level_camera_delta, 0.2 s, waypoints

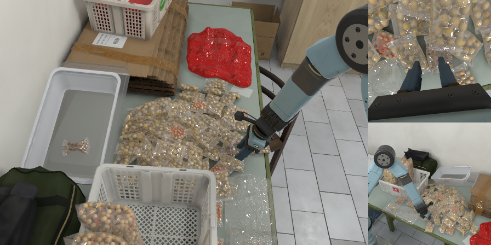R 244 893 711, -33 94 8, 24 0 97, 37. Camera 936, 4 73 68, 100 -5 0

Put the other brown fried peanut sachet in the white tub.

R509490506500509500500
